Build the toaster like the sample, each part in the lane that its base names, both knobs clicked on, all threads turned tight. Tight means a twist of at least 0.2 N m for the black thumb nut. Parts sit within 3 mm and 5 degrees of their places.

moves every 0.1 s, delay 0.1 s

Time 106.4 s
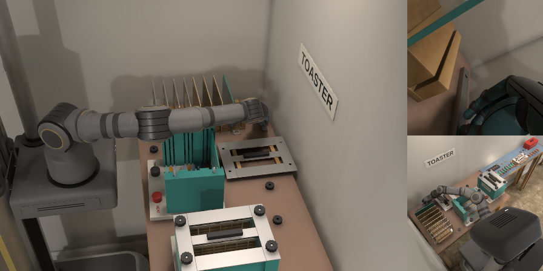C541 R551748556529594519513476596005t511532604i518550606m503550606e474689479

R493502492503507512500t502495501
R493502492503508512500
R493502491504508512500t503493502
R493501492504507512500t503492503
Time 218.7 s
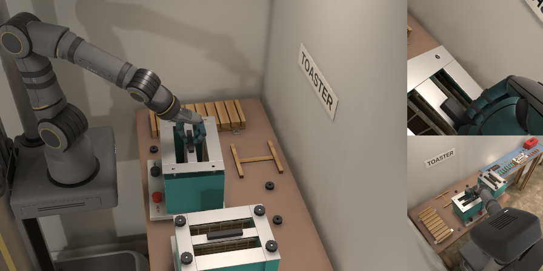C541 R495707486500600500599500515009t513529604i518551605m504551605e397640498

hold
hold
R500500500500499500500
R499501500499498499500
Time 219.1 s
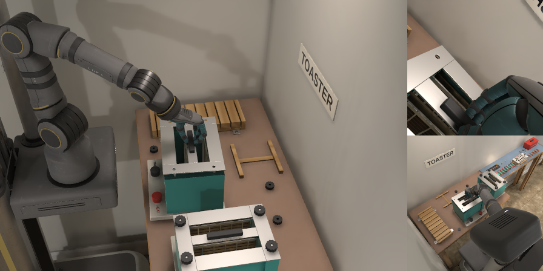C541 R495707485500600500599500515009t513529604i518551605m504551605e397640498

R499502501
R500502500
R501503500
R501504500
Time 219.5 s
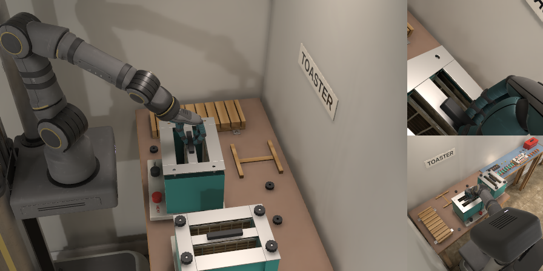C541 R495708486501600499599499517009t513529604i518551605m504551605e397640498

R501505500
R501504500
R501503499
hold
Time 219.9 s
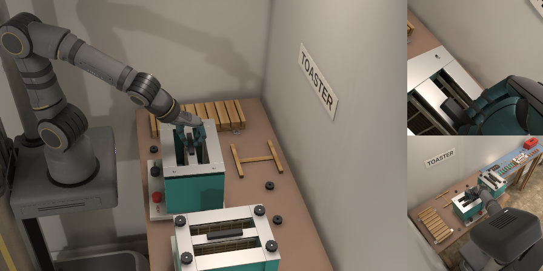C541 R495710486501600500599499517009t513529604i518551605m504551605e397640498

hold
hold
R500502500
R500504500
R500505500
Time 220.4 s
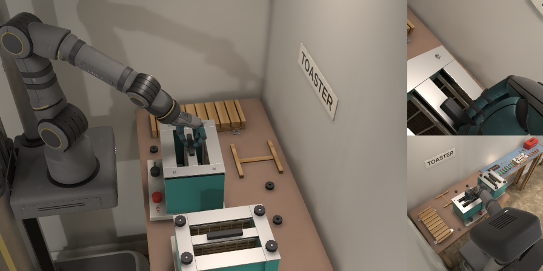C541 R495711486501600500599499517009t513529604i518551605m504551605e397640497

R501505500
R501504500
R501503500
hold
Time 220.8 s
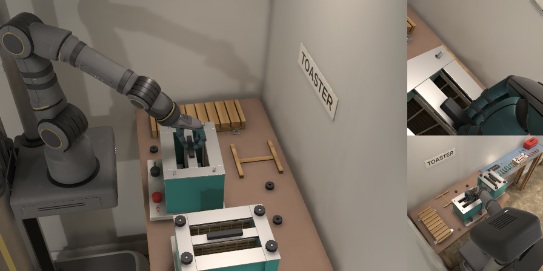C541 R495712486501600499599499517009t513529604i518551605m504551605e398640497

hold
Rt501512496i500492498m500495498
Rt500504499i500497499m500498499
R500500499t500499500i500501500m500501500
R501497499t500499500i500501500m500501500
R502485499t500498500i500502500m500502500
R507472500t500498500i500502500m500502500
R526470500500501500500t500494500i500506500m500505500
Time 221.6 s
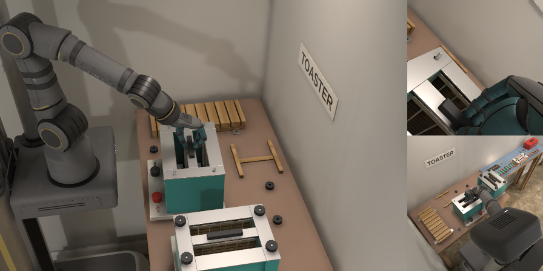C541 R496708486501600500599499517014t512526605i518553605m504553605e397640498

R547479500t500489500i500511500m500510500
R566500499500502500500t500490500i500509500m500509500
R574518499500502500500
R576530500500502500500
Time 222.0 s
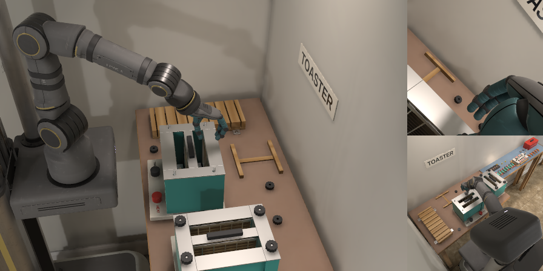C541 R514705486500600499599500515034t512517605i518563605m504563605e414638492

R576535500501502500500
R575538500501502500500
R572542500500503499500
R562551500500502499500
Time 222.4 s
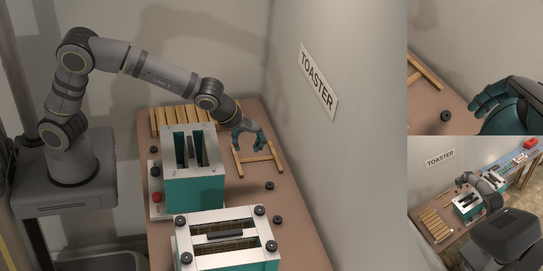C541 R539717487499600500599501512035t512516605i518563605m504563605e439645484

R548558500
R530556500500501499500
R515546500
R505528500
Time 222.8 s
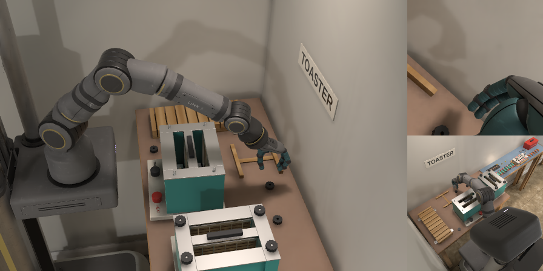C541 R551735488499600500599501511036t512516605i518563605m504563605e455656483

hold
R500504500
R500501500
hold
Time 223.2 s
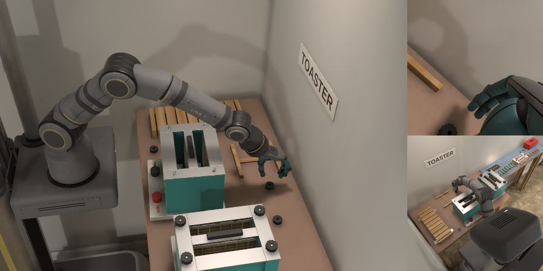C541 R552739488500600500599500511036t512516605i518563605m504563605e456657483

hold
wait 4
R499512499
R498523499
R498531499
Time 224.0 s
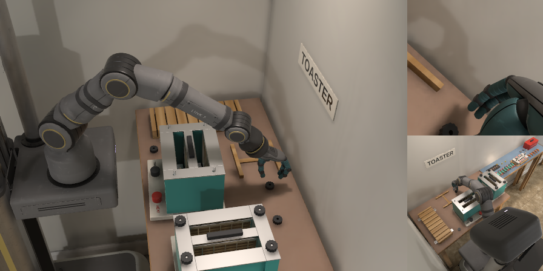C541 R551742487500600500599500511036t512516605i518563605m504563605e457658482

R499528500
R500519500
hold
hold
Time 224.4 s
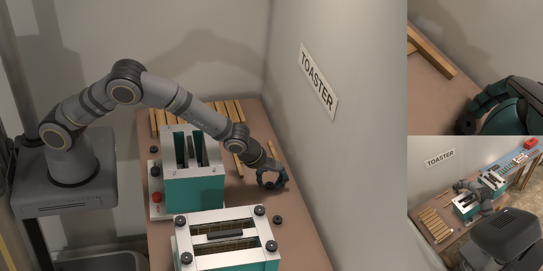C541 R551750487500600500599500511036t512516605i518563605m504563605e459661482

hold
R500501500t500504500i500497500m500497500
Rt500510500i500492500m500491500
Rt500505500i500495500m500496500
Rt501507498i500496499m500498499
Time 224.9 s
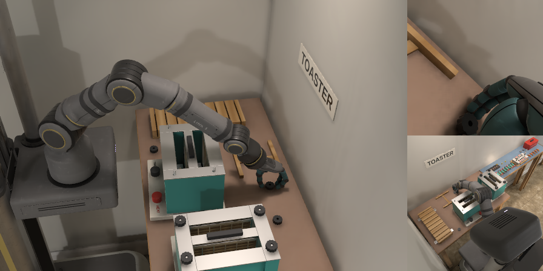C541 R551750488500600500599500511025t512521605i518559605m504558606e459661482

Rt500502500i500498500m500497500
Rt500504500i500495500m500495500
Rt500498500i500501500
Rt501504499i500499499m500500499
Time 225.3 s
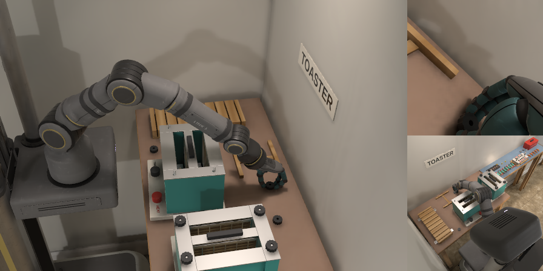C541 R551750488500600500599500511021t513523605i518556606m504556606e459661482

Rt501511497i499496499m500499499
Rt501515496i499492498m500498498
R500498499t500510498i500494499
R500495499t500509497i500492498m500495498
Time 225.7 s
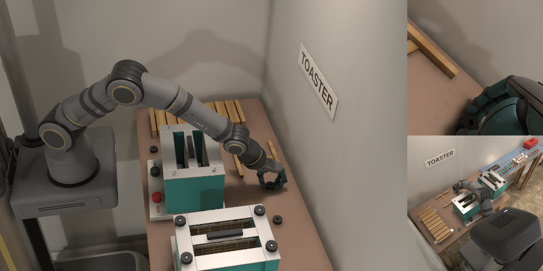C541 R551750488500600500599500511019t513525604i518556605m504557605e459661482

R500484500m500495499
R500471500
R500452500t501510497m500496499
R499438499500499500500
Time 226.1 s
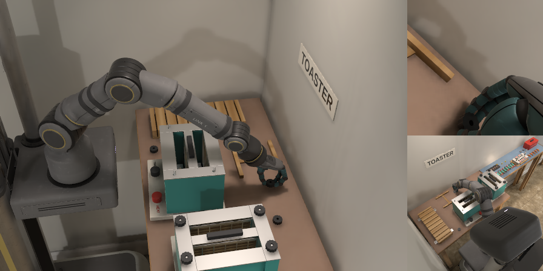C541 R551744487500600500599500511019t512524604i518555605m503556605e457658482

R494429497500495500500
R485428495500490500500
R470437489500479500500t501511497
R455448484500469501500t502513497i499492498
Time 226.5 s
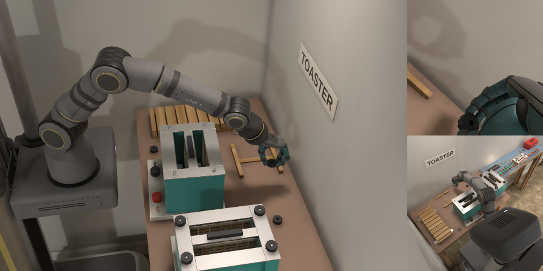C541 R549721486500600500598500517019t512524604i518555605m503556605e447650481

R444463479500461501500t502514496i499491497m501495498
R439473478500457500500t502515495
R437480477501456500500e469491484
R437483477501455500500e475494487
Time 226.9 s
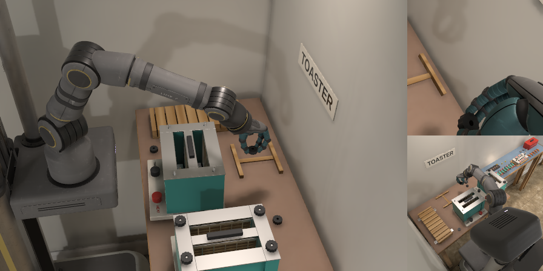C541 R531708479500600499582500557018t513525604i518555605m504556605e434645474

R437484477501455501500e480497490
R437484477501455501500e485498493
R436483477501455501500e487498495
R436485477500455501500
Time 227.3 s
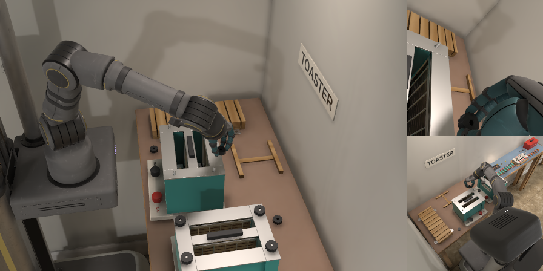C541 R510703471501600500543500590018t513525604i518556605m504556605e428643472

R438491477500456501500
R444499479500460501500
R460511485501471502500
R477520491501483502500
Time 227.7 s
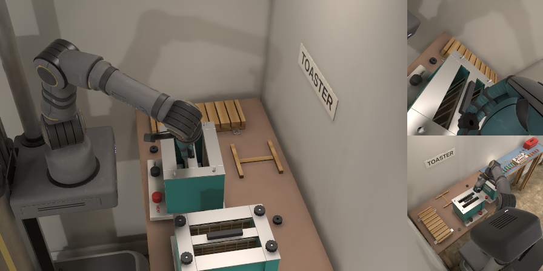C541 R490700463501600500496501600018t513525604i518556605m504556605e425643472

R491519497
hold
hold
hold
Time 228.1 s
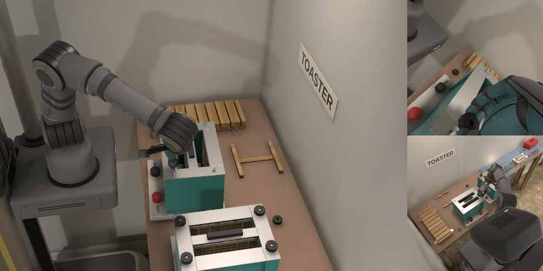C541 R486705461500600500486500599018t513525604i518556605m504556605e425643471

Rt501514496i500490497
hold
R501502498500500499500
R500507494
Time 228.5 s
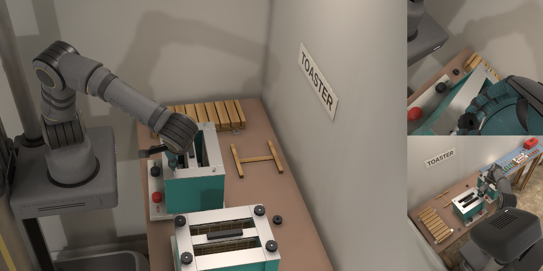C541 R486705461500600500486500599018t513525604i518555605m504556605e425643471

R500509493
R501508496500500499500
R502506500
R502504502
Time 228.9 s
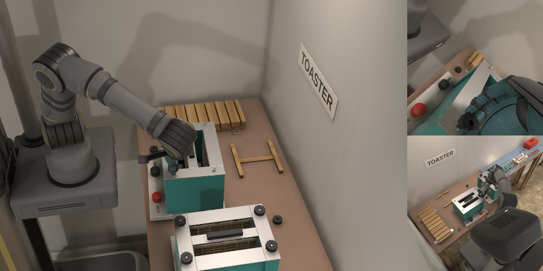C541 R486708459501600500486500599018t513525604i518555605m504556605e425644469

R502503503
R501502502
R501502501
hold
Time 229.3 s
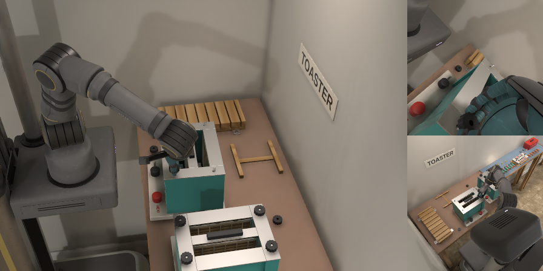C541 R486709460501600500486500599018t513525604i518555605m504556605e425644469

R502502499
R501503499
hold
hold
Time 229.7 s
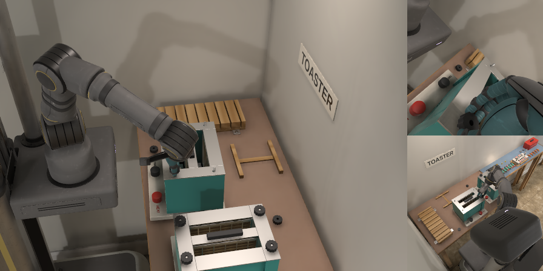C541 R486710460501600500486500599018t513525604i519555605m504556605e426644469

hold
R500500500
hold
hold
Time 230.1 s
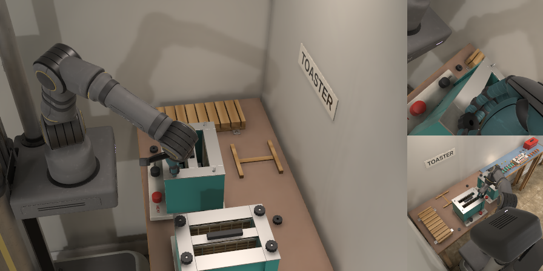C541 R486710460501600500486500599018t512525604i519555605m504556605e426644469

R501502500t502516495i499490497m500494498
R501503499t502517495i499489497
R501504499500501500500
R500503499500504500500
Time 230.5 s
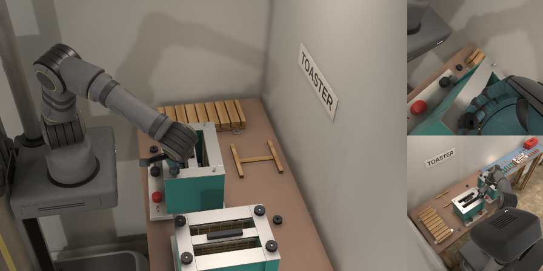C541 R486711460501600500486500599018t513526604i519556605m504556605e426644469

R500502500500513500500
R500501500499524500500
R500501500499541500500
R500501501500556499500
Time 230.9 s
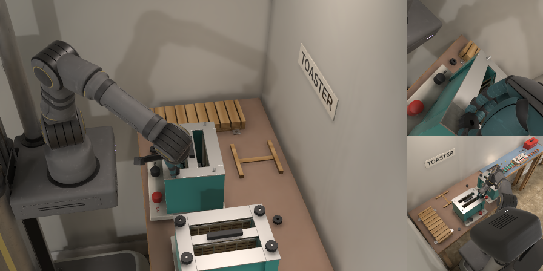C541 R486711460501600499509500600018t512526604i519556605m504556605e423642473

R500501501500567499500
R501501501500571499500
R501501500500572500500e482498573
R501501500500572500500
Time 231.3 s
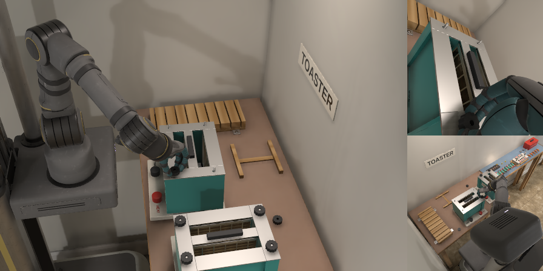C541 R486711461501600498577500563018t512525604i519555605m504556605e415638493

R501501500500572500500e489515579
R501501500500571499500
R502500500500571499500e504535580
R502500499500571499500e519548581
